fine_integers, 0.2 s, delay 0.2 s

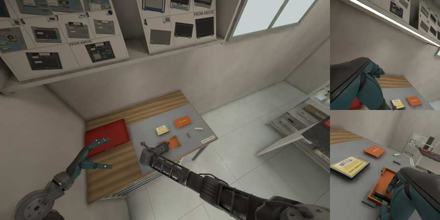R 483 -128 9, 25 -9 -96, 2 -100 10, 17, tips 17 25 106, 17 71 108, 6 43 73, -10 40 65. L 458 136 340, 0 -84 -54, -99 8 -13, 96, tips 15 12 123, 21 -106 124, 4 -106 125, -13 -107 122. Base. Camera 227 -31 833, 55 -25 -80, -42 -91 0
48288,-12842,945,30247,542,3784,1705,1698,2477,10553,1689,7055,10818,629,4310,7315,-969,4011,6518,45791,13568,33991,15160,-17536,9592,9600,1504,1197,12309,2112,-10564,12424,396,-10617,12530,-1256,-10691,12154,0,0,0

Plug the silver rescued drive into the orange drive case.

46635,-12990,3665,30554,226,3749,1785,1677,2451,10648,1690,6962,10717,630,4314,7425,-968,4015,6556,45782,13574,33974,15160,-17535,9590,9600,1502,1195,12310,2112,-10562,12425,396,-10616,12531,-1257,-10692,12153,-3,0,0
